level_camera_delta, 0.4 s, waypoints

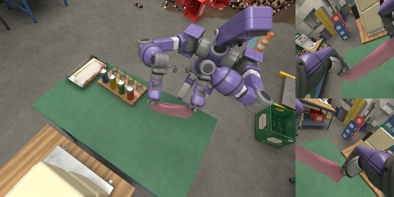R 85 713 424, 0 100 0, -17 0 -99, 0, tips 15 37 125, 17 51 126, 4 50 126, -13 47 122. L 276 713 401, 0 100 -2, 17 2 99, 0, tips 14 -43 125, 22 -55 127, 4 -54 125, -12 -47 122. Base. Camera 1035, 5 85 53, 100 -6 0

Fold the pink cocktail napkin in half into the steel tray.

R500503500501500500501t502523491i502485494m500494497r500500500 L500503500500500500500t503474489i498517493m501507497r500500500 B500500500
